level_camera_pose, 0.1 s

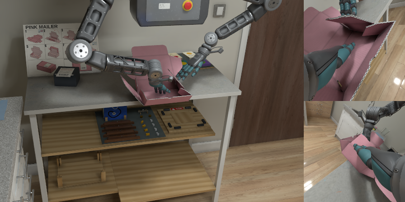R 260 753 1685, 1 100 -1, -81 0 -58, 30, tips 55 104 74, 27 143 97, 6 154 102, -19 146 96. L 64 826 1535, -3 99 -15, -22 -15 -96, 29, tips 56 -104 74, 27 -143 96, 4 -153 102, -18 -145 97. Base. Camera 1732, 2 47 88, 100 -4 0
R565688671501600499419500442030t500500500i500500500m500500500r500500500 L516706634497599485478485404029t500500500i500500500m500500500r500500500 B500500500

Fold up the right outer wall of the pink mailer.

R565691671501600499418500442030t501500500i500499500m498500500r501499501 L515708633495598480478480405014i500501500m501513512
